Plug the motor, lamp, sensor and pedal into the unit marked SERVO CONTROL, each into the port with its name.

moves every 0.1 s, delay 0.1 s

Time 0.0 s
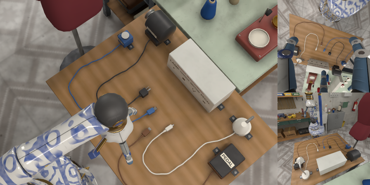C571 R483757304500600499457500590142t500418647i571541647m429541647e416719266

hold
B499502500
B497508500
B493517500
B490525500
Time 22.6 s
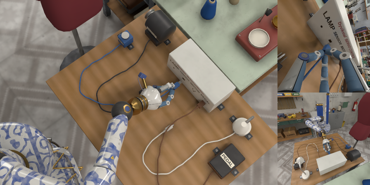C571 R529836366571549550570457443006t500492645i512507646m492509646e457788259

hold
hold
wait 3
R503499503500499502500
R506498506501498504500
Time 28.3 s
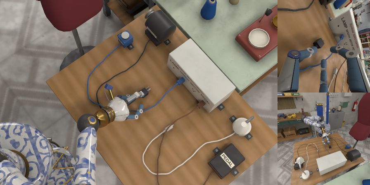C571 R498837357567553552574458447041t500472646i525514646m475514647e448785244

R500501512
R500500505500500500500
hold
hold
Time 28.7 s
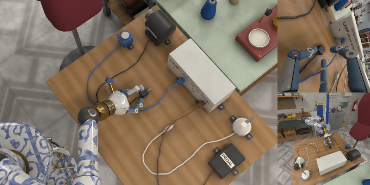C571 R499837361568553551573458447041t500472646i525514646m475514647e452786250

hold
R499507500t500504500i496498500m504497500
R499513500
R500515501t500504500m504498500e503508503
R500513501t500504500i496498500m505498500e502506501
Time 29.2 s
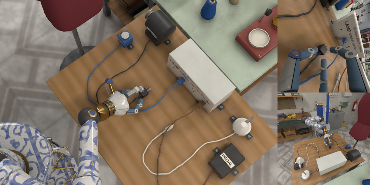C571 R498840361568553551573458447035t500475646i522513646m478512647e453789250

R499510500t500504500i496498500m505498500e501506499
R500507500t500504500i496498500m505497500e501505499
R500503500t500504500i496498500m505497500e501504501
Rt500504500i496498500m505497500
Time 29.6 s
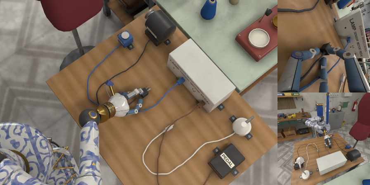C571 R498845361568553551573458447025t500479646i518511646m483510647e454791251

Rt500504501i496498500m505497500
Rt500504501i501500500m505497500
Rt500504501i501500500m505497500
Rt500505500m501499500
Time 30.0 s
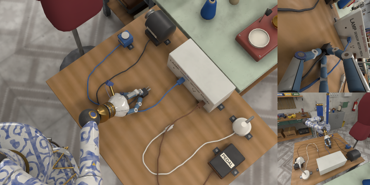C571 R498845361568553551573458447016t500484647i517510647m488507647e454792250

Rt500506499m500500499
Rt500506499
Rt500504500
Rt500504497i492496496m508495496
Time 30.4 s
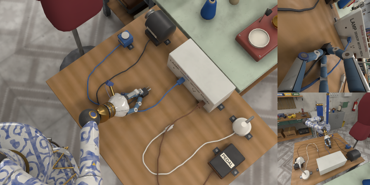C571 R498845361568553551573458447013t500490647i518510647m489507647e454792251

Rt500509495i486492494m514491493
Rt500512492i482489490m518489489
Ri497499498
Ri504503499
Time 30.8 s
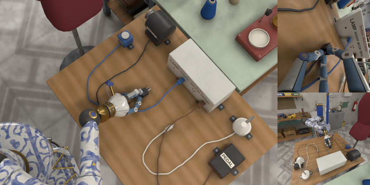C571 R498845361568553551573458447010t500491646i516509646m490505646e454792251

hold
Rt500512494i504503499m516490490
Ri504503500
Ri501501501
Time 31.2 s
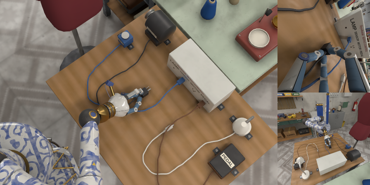C571 R498845361568553551573458447012t500491646i519511645m491506646e454792251

hold
hold
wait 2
R500494500
R500488500
